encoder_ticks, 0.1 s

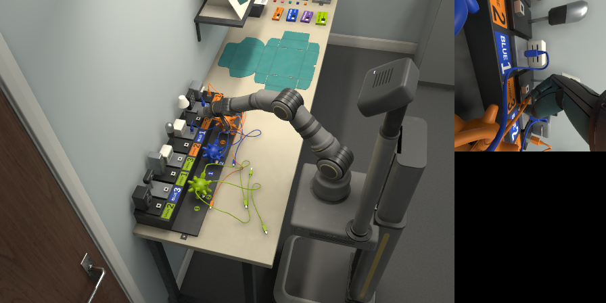R joints 18 41 -5 87 -37 -1 -9, 623 -244 105, 18 -58 -79, 97 24 4, 0, tips 13 31 104, 14 49 105, 5 37 57. Torso joints 573. Base. Camera 73 1019 1491, 22 -60 -77, -96 -27 -7
2252,2510,1991,3043,1626,2041,1944,0,13,31,104,14,49,105,5,37,57,573,0,0,2048

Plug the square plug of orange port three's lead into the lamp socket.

2353,2493,2126,3016,1620,2113,1916,0,16,53,95,17,28,95,5,37,55,573,0,0,2048
